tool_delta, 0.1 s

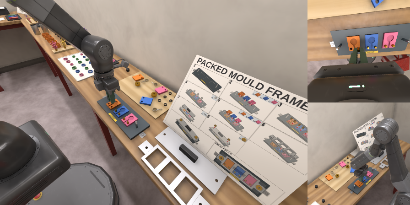R -177 417 448, 0 100 0, 68 0 -74, 8. Camera 482, 1 69 72, 100 -2 0

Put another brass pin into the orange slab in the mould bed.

R493497506500500500492
